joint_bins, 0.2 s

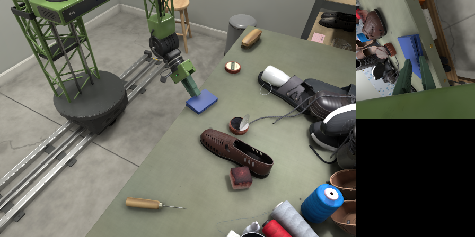R joints 10 56 117 7 -44 89, 922 -175 778, 74 -22 -64, -61 18 -77, 20. Torso joints 663. Base. Camera 1213 -827 1447, -33 58 -75, 87 50 0

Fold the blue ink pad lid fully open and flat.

128 129 132 127 107 130 48 128 128 128 128
